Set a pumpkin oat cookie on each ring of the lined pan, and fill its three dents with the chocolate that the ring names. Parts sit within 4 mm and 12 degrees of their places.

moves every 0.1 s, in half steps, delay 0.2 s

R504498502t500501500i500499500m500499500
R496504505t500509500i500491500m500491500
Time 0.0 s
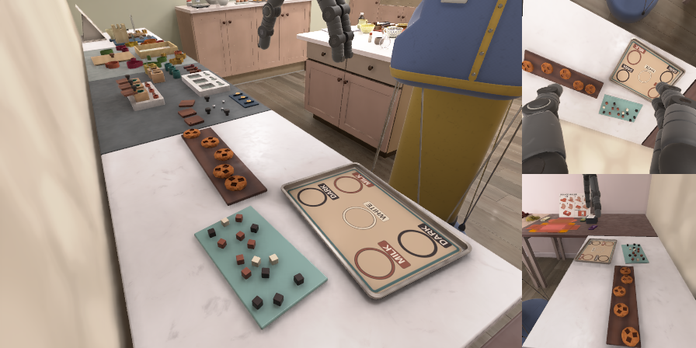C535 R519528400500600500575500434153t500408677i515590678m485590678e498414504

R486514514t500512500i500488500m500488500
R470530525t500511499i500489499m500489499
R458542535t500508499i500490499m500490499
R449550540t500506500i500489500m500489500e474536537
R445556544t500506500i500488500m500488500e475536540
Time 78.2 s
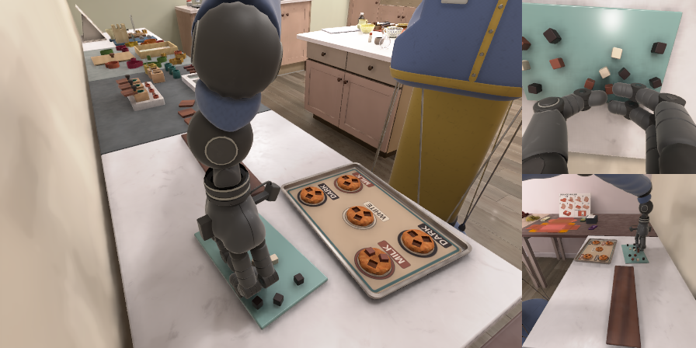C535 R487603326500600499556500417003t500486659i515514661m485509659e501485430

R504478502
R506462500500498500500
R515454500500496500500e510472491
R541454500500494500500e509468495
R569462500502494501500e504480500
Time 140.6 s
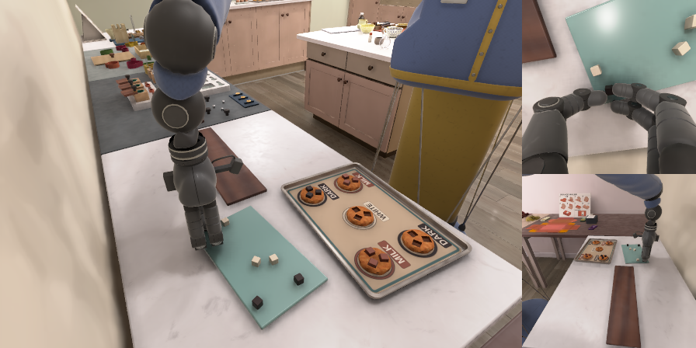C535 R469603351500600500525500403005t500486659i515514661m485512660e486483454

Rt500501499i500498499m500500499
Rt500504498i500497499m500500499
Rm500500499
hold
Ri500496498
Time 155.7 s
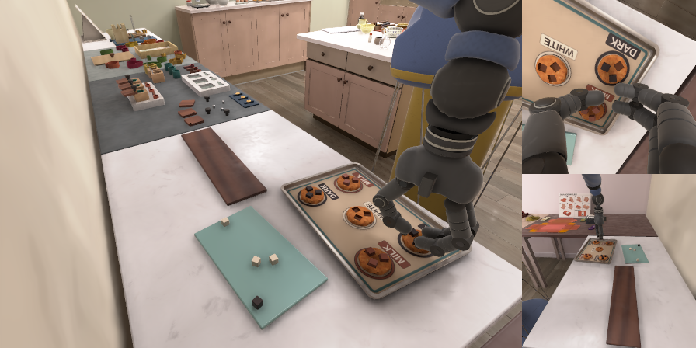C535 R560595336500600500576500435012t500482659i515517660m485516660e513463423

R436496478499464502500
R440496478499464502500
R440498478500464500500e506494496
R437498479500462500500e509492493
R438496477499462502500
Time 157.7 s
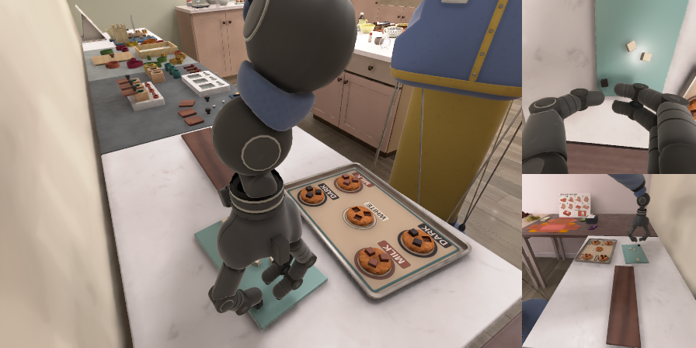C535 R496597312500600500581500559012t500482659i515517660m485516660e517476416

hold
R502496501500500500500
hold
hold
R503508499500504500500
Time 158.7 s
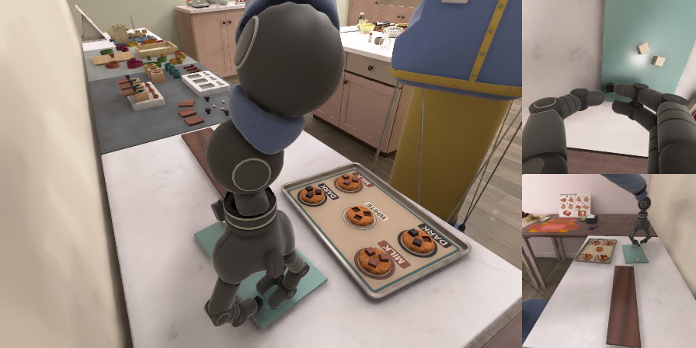C535 R495602311500600500581500559012t500482659i515517660m485516660e517480415

R504502502
Rt500505500i500496500m500496500
Rt500506499i500495500
R502496501t500505500i500495500m500495500
Rt500499500i500499500m500495500
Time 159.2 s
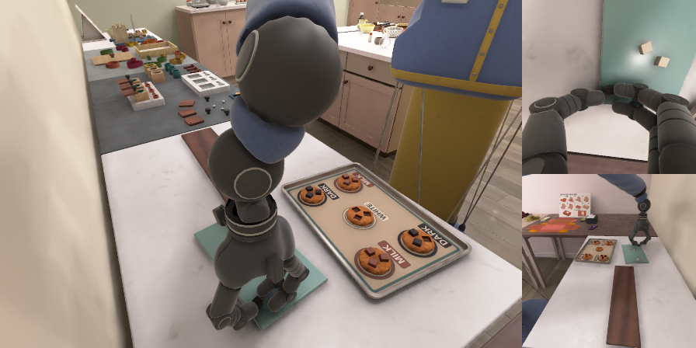C535 R495603312500600500581500559008t500484659i515515660m485514660e517480415

Ri500500499m500495500
Rt500500499i500499499m500501500
Rt500503499i500497499m500500499
Rt500504498
hold
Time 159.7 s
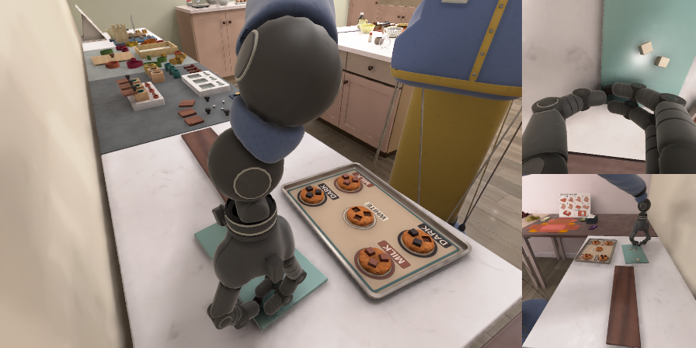C535 R495603312500600500581500559004t500485659i515514660m485509660e517480415

Ri500496498
Rm500499500
hold
hold
R504488502
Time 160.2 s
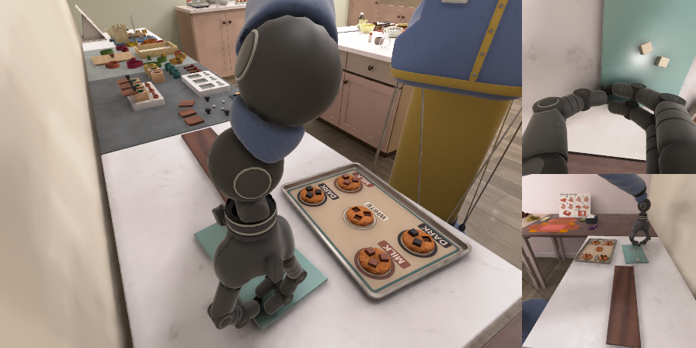C535 R495603312500600500581500559004t500486659i515514661m485509659e517480415

R504476502
R506460502499496502500
R513452505500492500500
R538454513500488500500
R566464525500486500500
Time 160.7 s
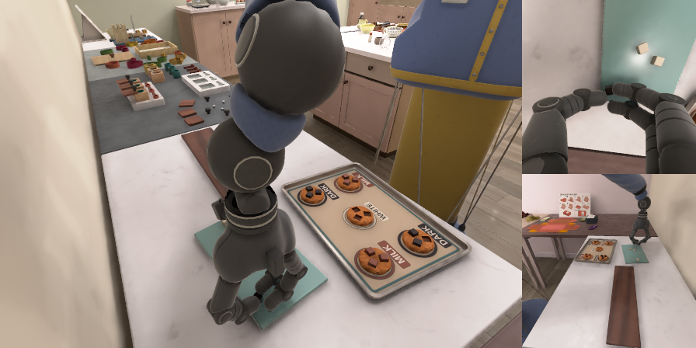C535 R496598312500600500580501560004t500486659i515514661m485509659e516475416

R588478532500482500500
R600490537500482500500e491472516
R606498537503482499500
R607496535503482499500
R604498536501482498500
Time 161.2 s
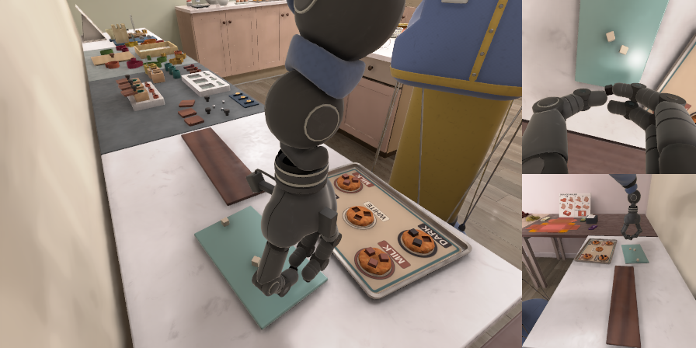C535 R515592319499600499570501571004t500486659i515514661m485509659e512465423

R603498538501482498500
R603498538501484498500
R606498537501482498500e509488495
R606498537501482498500
R606498537502482501500
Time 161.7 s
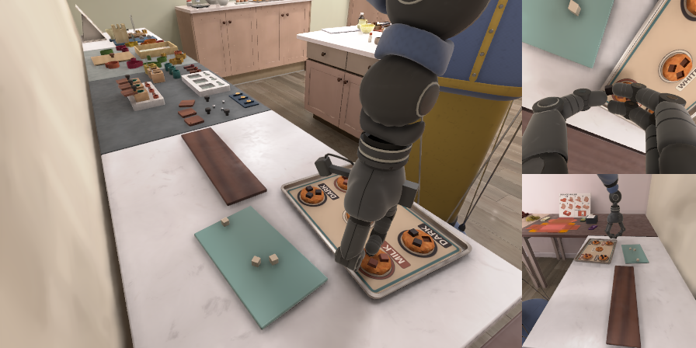C535 R541592329499600499559501581004t500486659i515514661m485509659e512461425

R604498536500484500500
R602500535501482498500
R587508531501482498500
R568520524503482499500e520508478
R542526513501486498500
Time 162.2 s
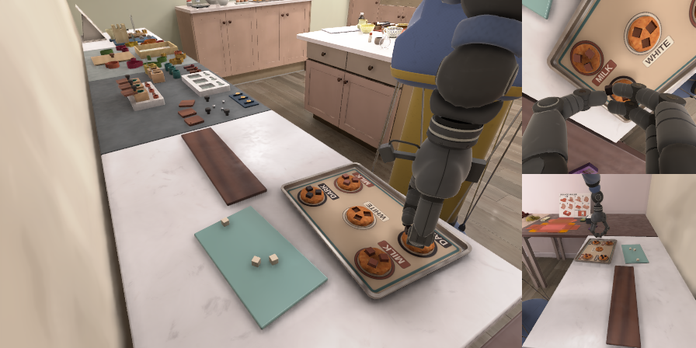C535 R568593339499600499544501590004t500486659i515514661m485509659e516459421

R523524507501490498500
R507514503500494500500
hold
hold
R502498501
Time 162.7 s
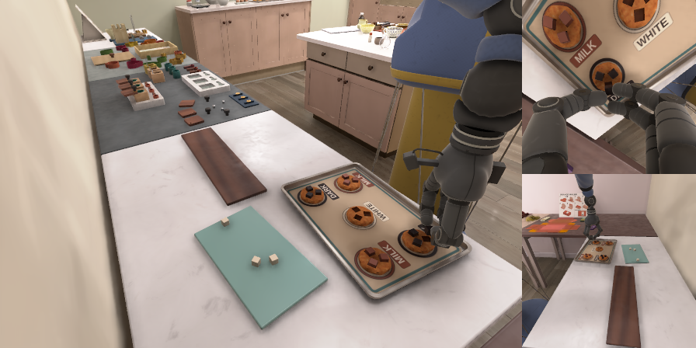C535 R575598341500600500536500593004t500486659i515514661m485509659e518461419

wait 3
R502500501
hold
hold
Rt500502499i500495497
hold
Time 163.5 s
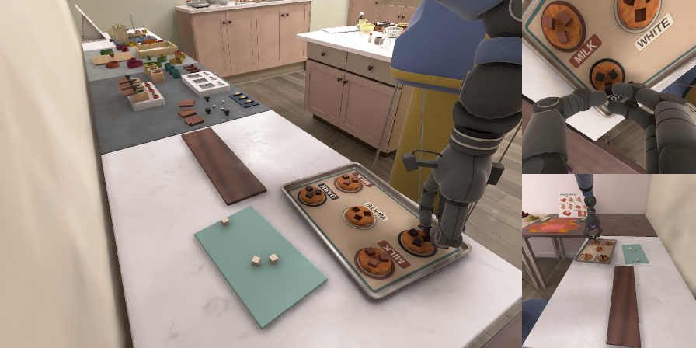C535 R575599341500600500535501594004t500486659i515514661m485509659e518462419

R503500499500502500500
R502504496500506500500
R502508496500508500500
R503510499
R502510501
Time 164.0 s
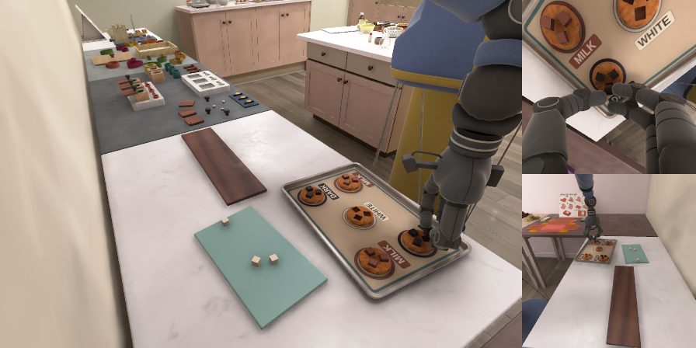C535 R575600341500600500539500592004t500485659i515514660m485509659e518463418

R502508501
R502506501
R504506500
hold
hold
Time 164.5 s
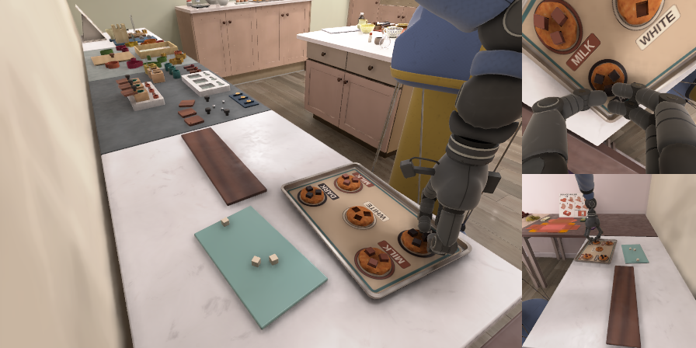C535 R575602341500600500539500592004t500485659i515514660m485509659e518465418

R502498501
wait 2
Rt500502499i500497499
Rt500501500i500499500
Rt500499500i500501500m500501500
Rt500497500i500503500m500503500
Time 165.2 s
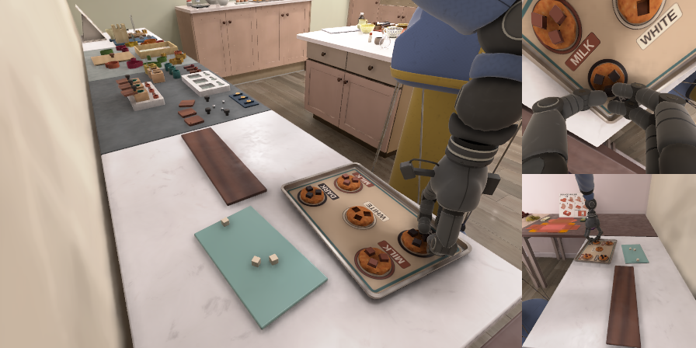C535 R575603341500600500539501592004t500485659i515514660m485509659e518465418

Rt500496500i500504500m500504500
Ri500502500m500506501
Rt500499500m500505501
Rm500504501
R502494501500498500500
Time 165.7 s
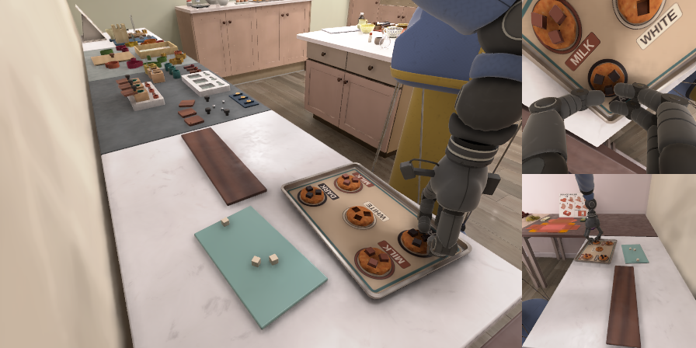C535 R575603341500600500539500592011t500482659i515517660m485513659e518465418

R502486501500494500500
R498474499500488500500
R487464499500484500500
R468462498500480500500
R443472496500478500500e489472521
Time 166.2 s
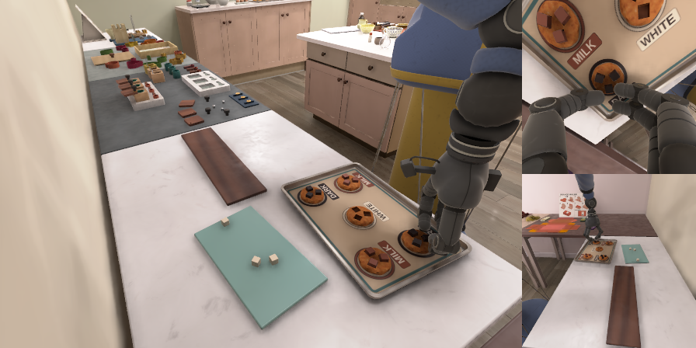C535 R574599341500600500534500594013t500482659i515517660m485516660e517462419

R421484493500478500500
R408492492500480500500
R405496494500480500500
R406496492499480502500
R408496492499478502500
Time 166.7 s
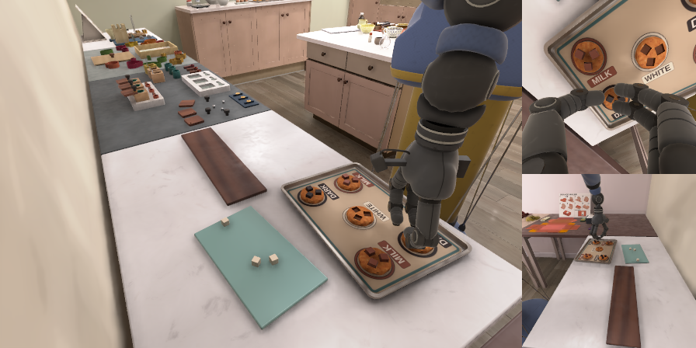C535 R558595339500600500517500599013t500482659i515517660m485516660e513457425

R406498492499478502500
R405498494499480502500e490496513
R405498494499480502500e486508514
R408496492499478502500e476528516
R406498492500478500500e478532512
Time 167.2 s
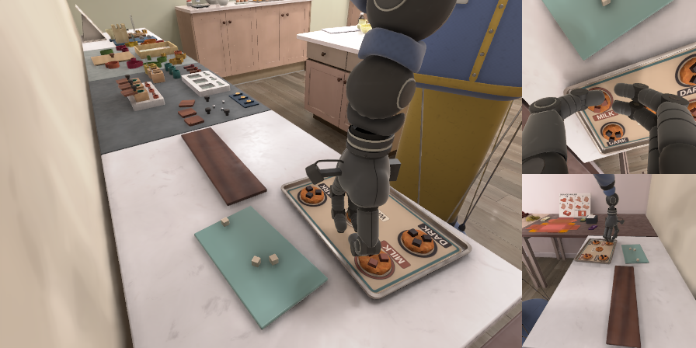C535 R530595337500600500496500600013t500482659i515517660m485516660e508455432

R408500492499480502500e478536511
R422504494499480502500e482538506
R439512496499480502500
R460514497499484502500
R481516499499488502500
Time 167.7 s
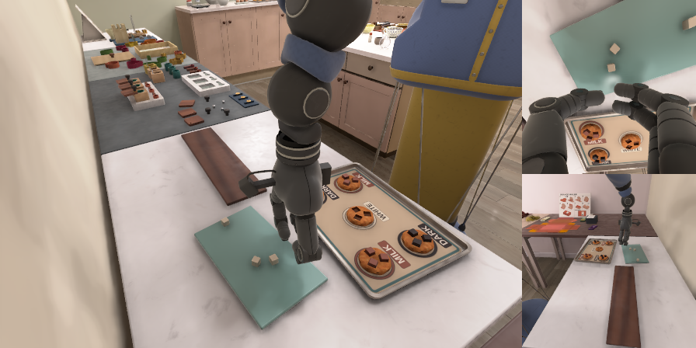C535 R508596335501600500477500597013t500482659i515517660m485516660e503463435

hold
hold
hold
hold
hold
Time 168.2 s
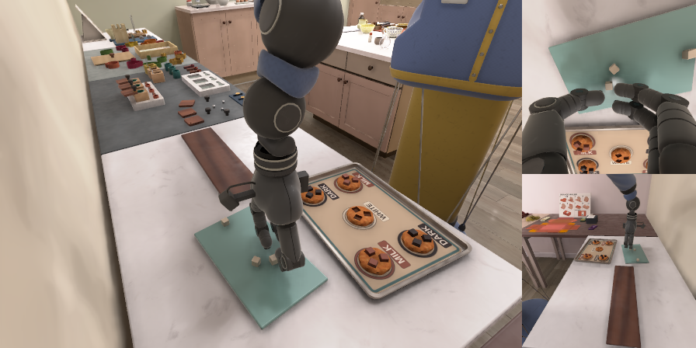C535 R503598335500600500470500595013t500482659i515517660m485516660e503464434

hold
hold
R503496499
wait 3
R504508500
R504518500
R503520499
R502514501e496528494
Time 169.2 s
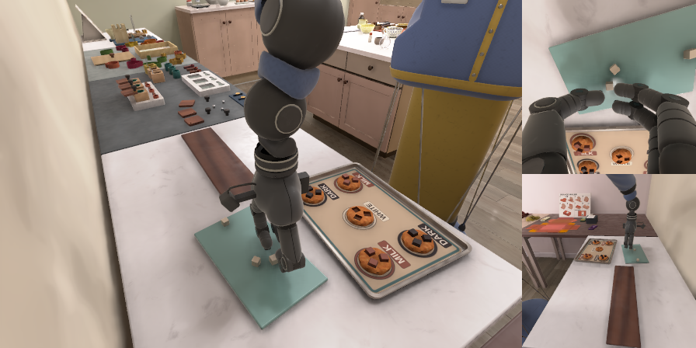C535 R503600334500600500470500595013t500482659i515517660m485516660e503465434

R502508501e492532499
R502504501e491532501
R502502501e497522497
Re500514496
hold
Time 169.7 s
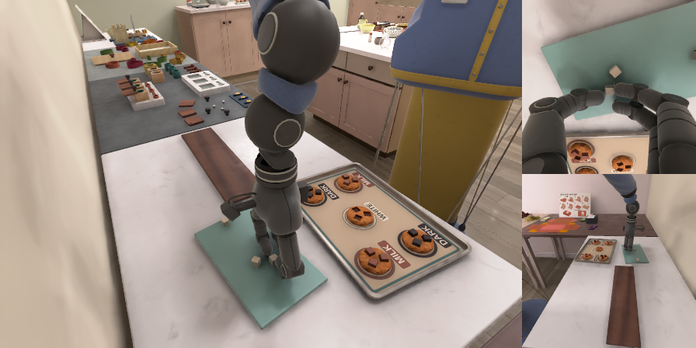C535 R503603334500600500470500595013t500482659i515517660m485516660e501469434

Rt500506500i500495500m500495500
hold
Ri500495500m500495500
Rt500499500i500499500m500495500
Rt500499499m500495500
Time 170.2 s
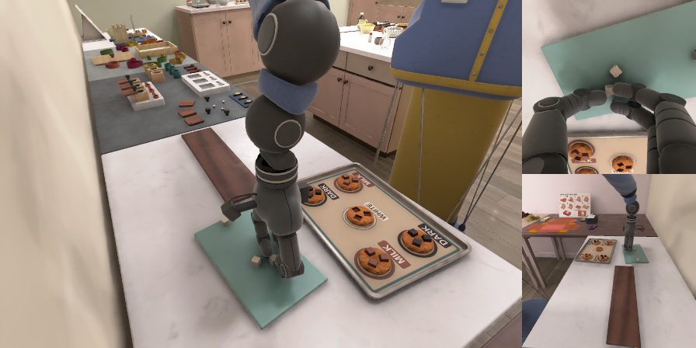C535 R503603334500600500470500595005t500486660i515514661m485512660e501470434

Rt500502498i500498498m500500499
Rt500504497i500497498m500500498
Rt500504498m500501499
hold
Ri500496498
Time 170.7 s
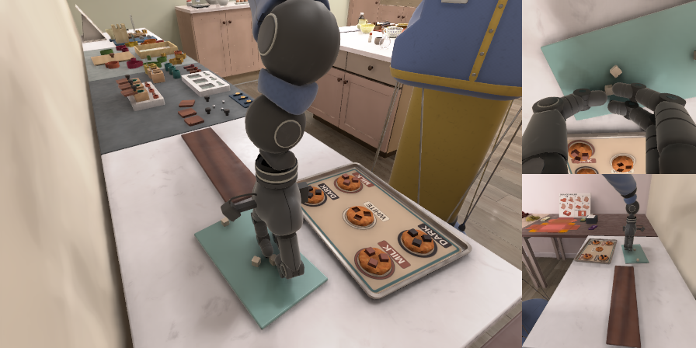C535 R503603334500600500470500595004t500486659i515514660m485509659e501470434

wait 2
R502486501
R504476502
R506460502
R512452507
R535454521500502500500
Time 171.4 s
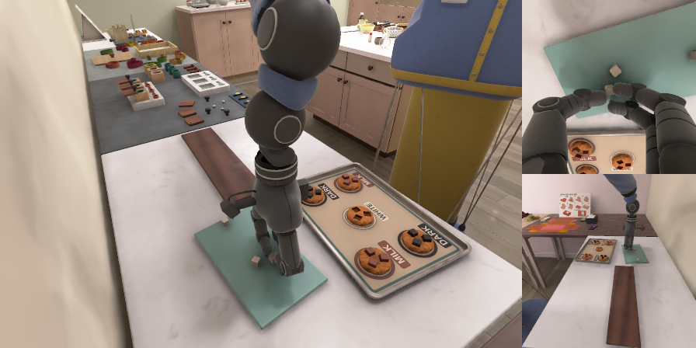C535 R503601334500600499470500595004t500486659i515514661m485509659e501468435

R556466536
R571478544502504501500
R575490548502504501500
R580498548501504498500
R577498549501504498500e491496516
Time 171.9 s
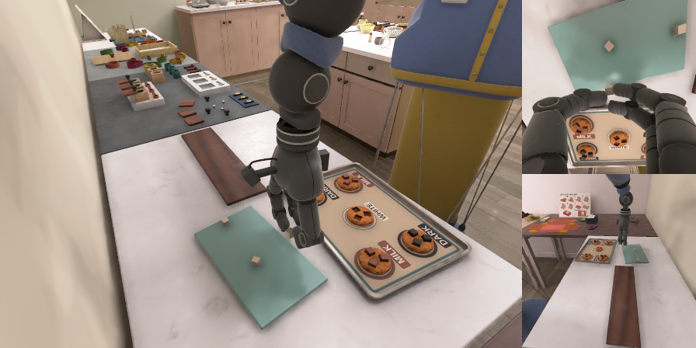C535 R515592342499600499472500596004t500486659i515514661m485509659e498462442

R577498549501504498500
R577496549503504499500
R575498548503504499500
R573502547501504498500
R569512543500504500500
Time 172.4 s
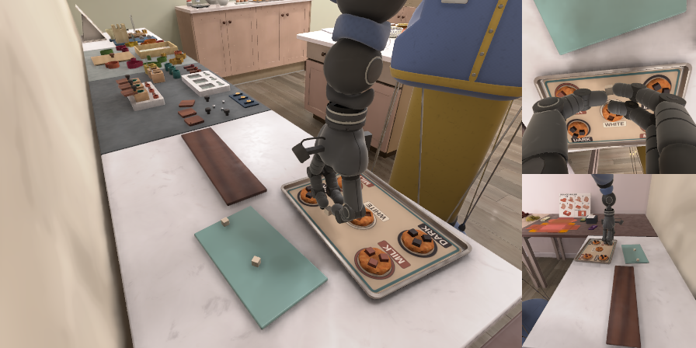C535 R534592355499600500476500597004t500486659i515514661m485509659e496460446

R558520537500504500500
R538526522e503518488
R520526510501502498500
R507516503
hold
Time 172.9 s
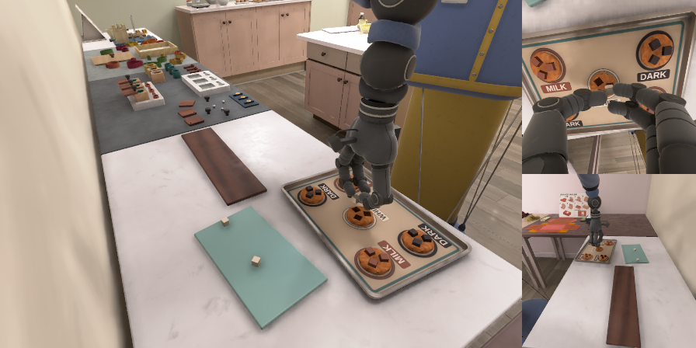C535 R548597364499600499479501598004t500486659i515514661m485509659e495463445

hold
hold
hold
R503502499502504501500
R503508499502508501500
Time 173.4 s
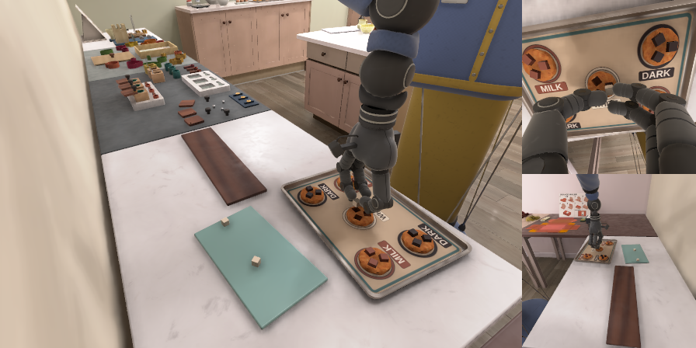C535 R548599364500600499479501598004t500486659i515514661m485509659e495464445

R504510500
R503508499
R503508499
R502508501
R502508501
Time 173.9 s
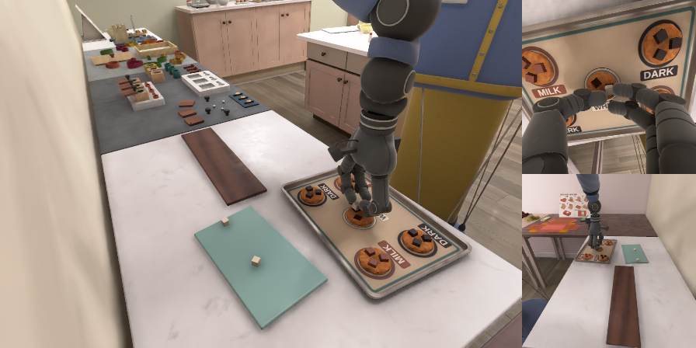C535 R548601364500600500483500598004t500486659i515514661m485509659e495466444

R502506501
R502502501
hold
hold
Rt500502499i500497498
Rt500501500i500499500
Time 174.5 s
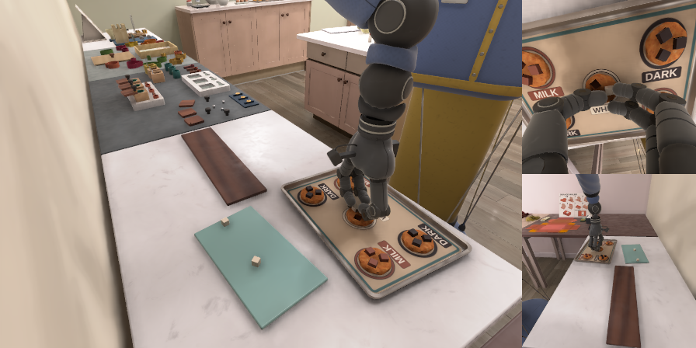C535 R548603364500600500483500598004t500486659i515514661m485509659e495467444

Rt500499500i500501500m500501500
Rt500497500i500503500m500503500
Rt500496500i500504500m500504500
Ri500502500m500505501
Rm500505501
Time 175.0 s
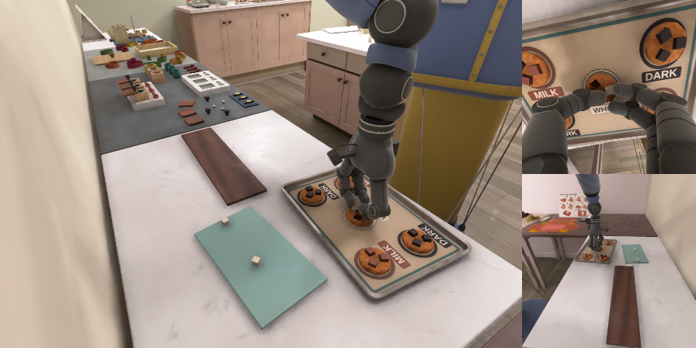C535 R548603364500600500483500598008t500483659i515516661m485511659e495467444

hold
R502494501
R502486501
R500476500
R490464498500508500500
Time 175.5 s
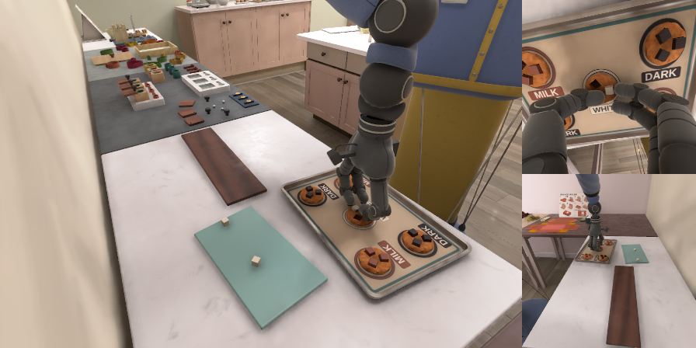C535 R548602364500600500483500598013t500482659i515517661m485516660e495467444

R475462498500518500500
R450468495500530500500
R431480493500536500500
R423490492500538500500e481506531
R423496492499538502500e486506524
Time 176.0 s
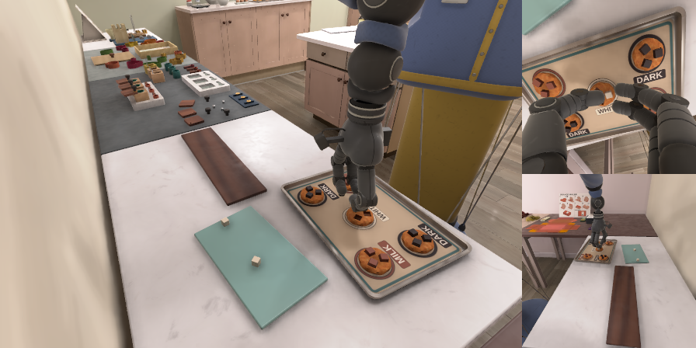C535 R538595363500600500501500600013t500482659i515517661m485516660e492464450

R423496492499538502500
R421498491500538500500
R421498491500538500500
R421498493499540502500
R422496494501540503500
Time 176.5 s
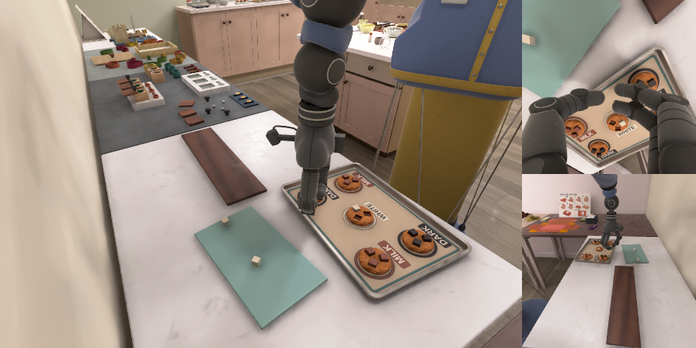C535 R517594361501600500535500594013t500482659i515517661m485516660e488467457

R423496492501538503500
R421498491499538502500
R421498491499538502500e493516506
R421498493499538502500e497512503
R426498491499538502500
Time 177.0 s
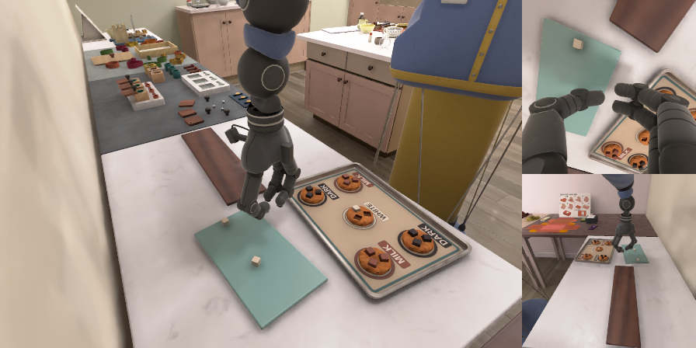C535 R496595359500600500566500575013t500482659i515517661m485516660e485471460

R429504493499538502500
R438508494499536502500
R458516496500532500500
R479516498500524500500
R494508498
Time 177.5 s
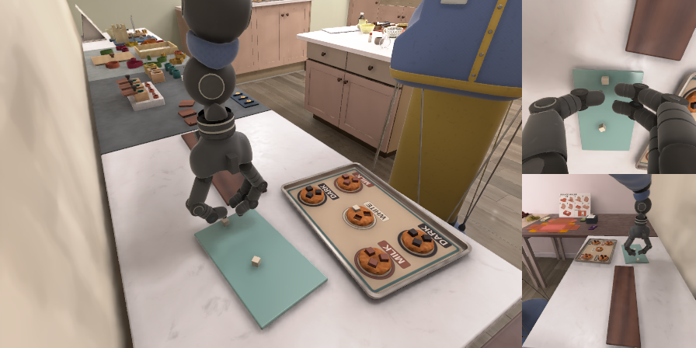C535 R479597357501600500587500550013t500482659i515517661m485516660e484475460

hold
R504496500499500502500
R504496502
hold
R502500501
